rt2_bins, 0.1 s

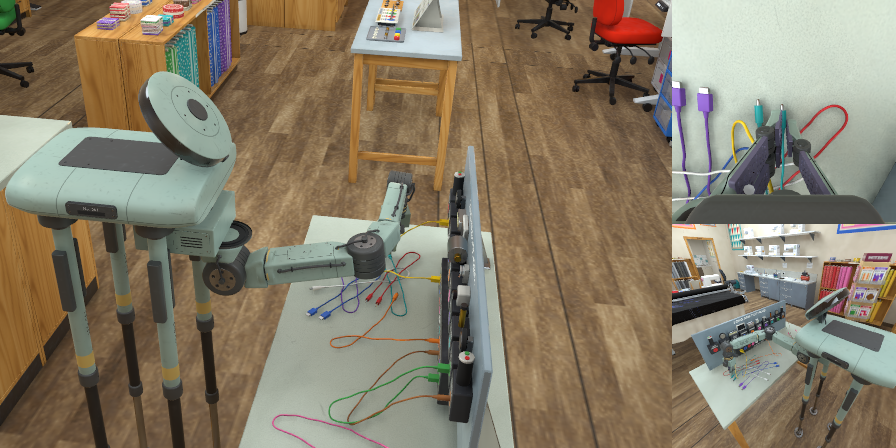R 635 429 46, -3 13 -99, 96 26 0, 5. Base. Camera 672 -1475 1259, -10 85 -52, 99 13 3

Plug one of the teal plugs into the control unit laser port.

0 128 127 128 128 128 128 204 128 128 128
